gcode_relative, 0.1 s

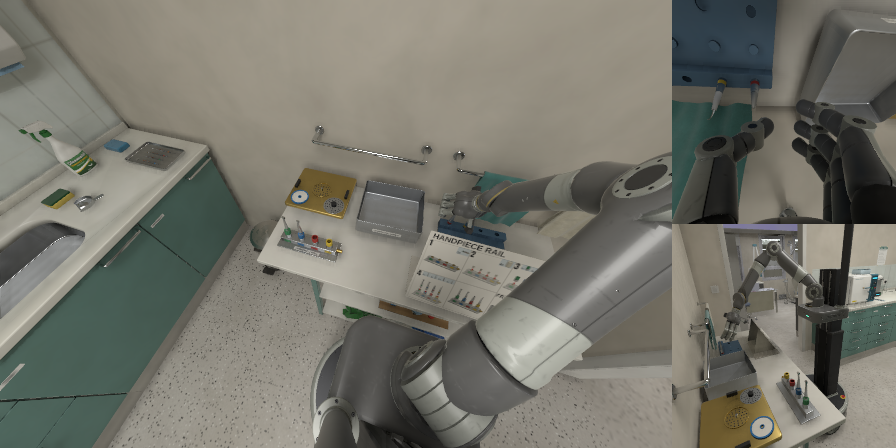R 707 -81 183, 51 18 -84, -13 98 13, 27, tips 0 -26 176, 30 24 178, 0 24 178, -30 23 178. Base. Camera 8 180 904, 54 19 -82, 33 -95 0

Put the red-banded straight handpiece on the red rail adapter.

G91 G1 X3.5 Y-12.0 Z-13.0 A-0.1 B-0.4 C-1.5 S26.6
